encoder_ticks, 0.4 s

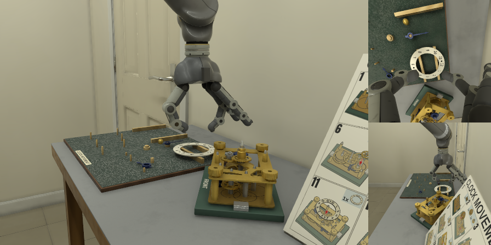R joints -42 56 -33 87 21 56 -8, 646 217 81, 2 -1 -100, 99 -17 2, 53, tips 0 -37 163, 30 124 157, 0 39 170, -30 125 157. Torso joints 877. Base. Camera 267 -438 267, 45 86 -22, 89 -46 1
1565,2681,1677,3032,2288,2681,1958,53,0,-37,163,30,124,157,0,39,170,-30,125,157,877,0,0,2048

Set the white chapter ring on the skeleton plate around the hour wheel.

1568,2699,1689,3033,2304,2657,1963,121,0,-73,176,30,125,157,0,72,178,-30,124,157,877,0,0,2048
